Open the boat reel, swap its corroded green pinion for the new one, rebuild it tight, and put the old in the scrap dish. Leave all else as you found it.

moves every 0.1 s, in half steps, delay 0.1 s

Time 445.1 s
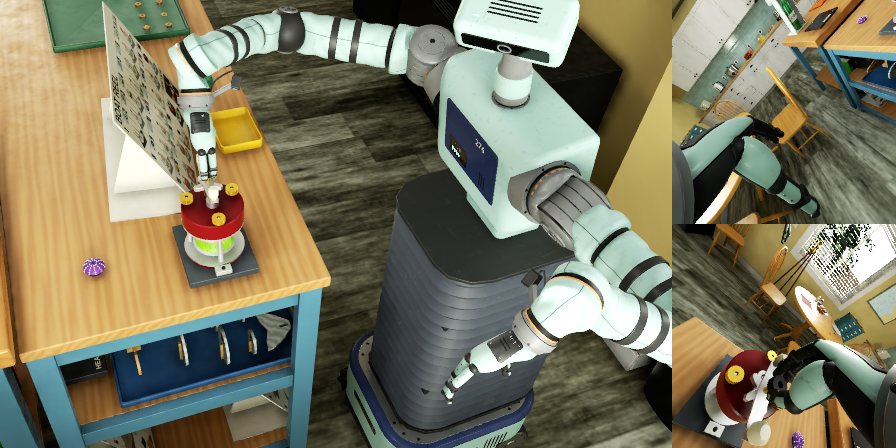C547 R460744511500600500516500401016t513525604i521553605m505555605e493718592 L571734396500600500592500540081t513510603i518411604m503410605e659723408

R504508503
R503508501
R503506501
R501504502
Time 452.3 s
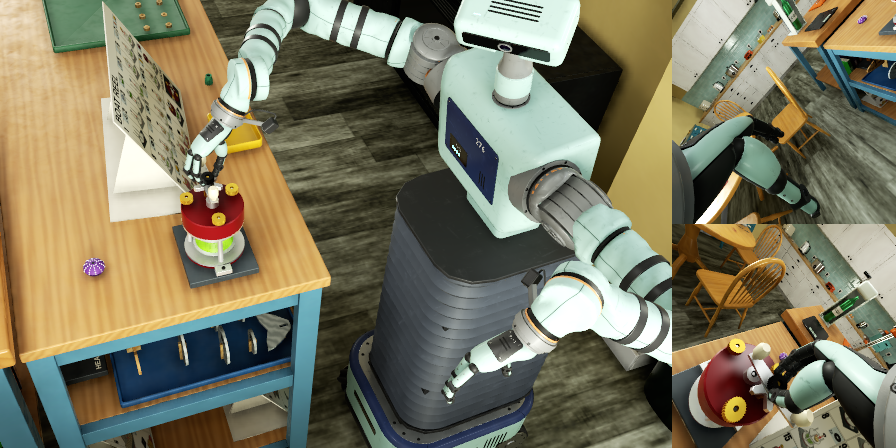C547 R461749511501600499408501460017t512527604i520556605m505557605e495705595 L571734396500600500592500540081t513510603i518411604m503410605e659723408

R503498501501618502500
R501498502501614502500t502512496i499492498m500494498
R501496502503596501500t501504499i500497500m500498500
R502496504503570501500t500499500i500501500m500501500
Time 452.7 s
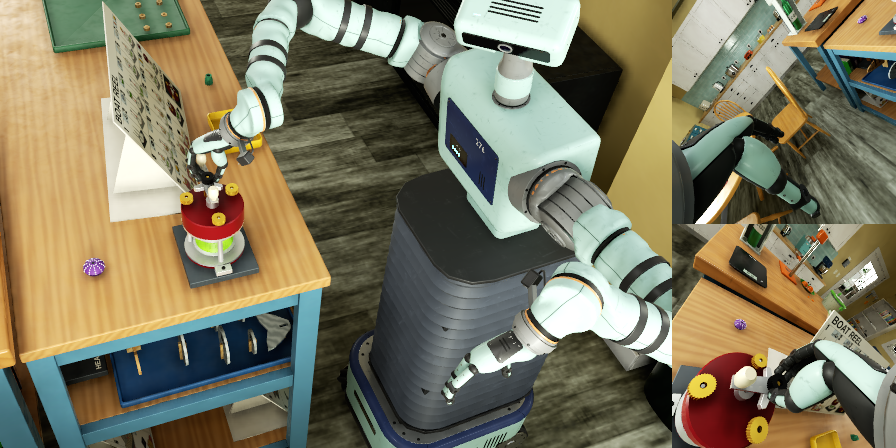C547 R460749510500600499409500541018t512526604i520557605m505557605e496694575 L571734395500600500592500540081t513510603i518411604m503410605e659723408

R503496505503512501500t500499500i500501500m500501500
R503498505502454499500t500498500i500502500m500502500
R501498506499416498500i500502500m500502500
R503498505499394498500t500498500
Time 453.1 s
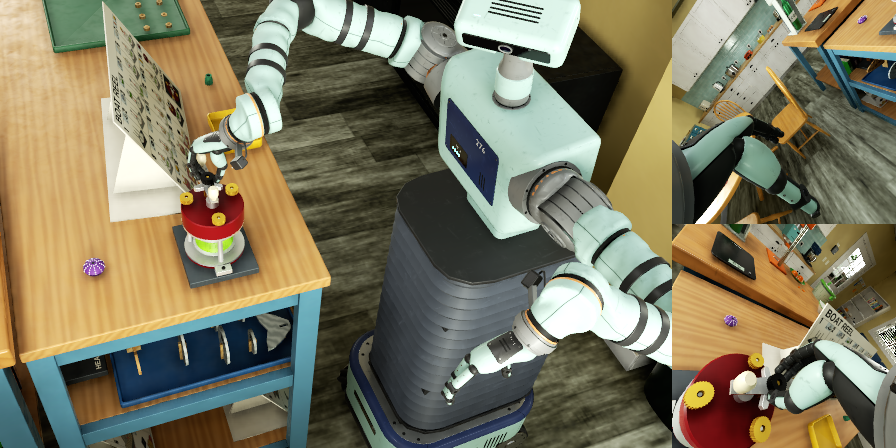C547 R461749511501600500402501519022t512525604i520560606m505559605e495697581 L571734396500600500592500540081t513510603i518411604m503410605e659723408

R502498504500386500500
R499498503498382501500t500498500i500499500
R500498504498382501500t500497500m500499500
R500496504498384501500
